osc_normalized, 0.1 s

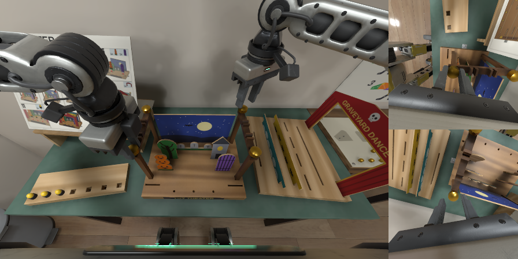R 437 -150 252, 0 0 -100, -50 87 0, 38. L 292 152 224, 0 0 -100, 99 -15 0, 26. Base. Head 0 52. Camera 115 0 528, 61 0 -79, 0 -100 0

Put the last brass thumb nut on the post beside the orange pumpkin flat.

[0.000, 0.000, -0.050, 0.000, 0.000, 0.000, 0.31, 0.000, 0.000, 0.000, 0.000, 0.000, 0.000, 1.00, 0.000, 0.000, 0.000, 0.000, 0.000]
